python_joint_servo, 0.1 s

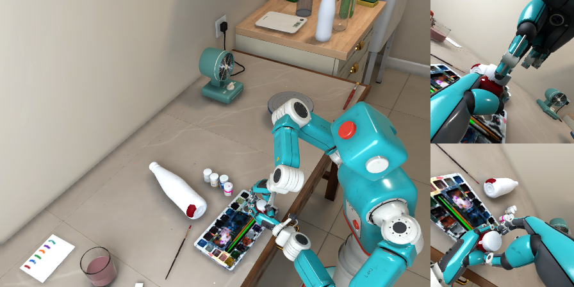R joints 142 16 -110 102 102 -100 126, 354 -53 133, -6 2 -100, 63 -78 -6, 38, tips 10 7 82, 16 55 83, 4 54 83, -6 27 42, -14 25 39. L joints 76 37 -89 118 130 20 25, 344 -84 100, -18 -98 8, -98 17 -7, 0, tips 16 -39 72, 13 -58 82, 3 -27 63, -9 -63 80, -18 -63 71. Torso joints 180. Camera 547 554 966, -9 -72 -69, -98 19 -7
right.servo_j([2.482, 0.285, -1.914, 1.789, 1.779, -1.738, 2.199])
right.gripper.move(0.038)
right.move_thumb(0.010, 0.007, 0.082)
right.move_index(0.016, 0.055, 0.083)
right.move_middle(0.004, 0.054, 0.083)
right.move_ring(-0.006, 0.027, 0.042)
right.move_little(-0.014, 0.025, 0.039)
left.servo_j([1.329, 0.649, -1.549, 2.062, 2.268, 0.355, 0.441])
left.gripper.move(0.000)
left.move_thumb(0.016, -0.039, 0.072)
left.move_index(0.013, -0.058, 0.082)
left.move_middle(0.003, -0.027, 0.063)
left.move_ring(-0.009, -0.063, 0.080)
left.move_little(-0.018, -0.063, 0.071)
torso.move(0.180)

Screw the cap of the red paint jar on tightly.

right.servo_j([2.484, 0.478, -1.857, 1.990, 1.618, -1.529, 1.821])
left.servo_j([1.334, 0.649, -1.551, 2.063, 2.273, 0.356, 0.440])
left.move_thumb(0.019, -0.064, 0.046)
left.move_index(0.014, -0.053, 0.083)
left.move_middle(0.001, -0.019, 0.054)
left.move_ring(-0.009, -0.062, 0.081)
left.move_little(-0.018, -0.064, 0.070)
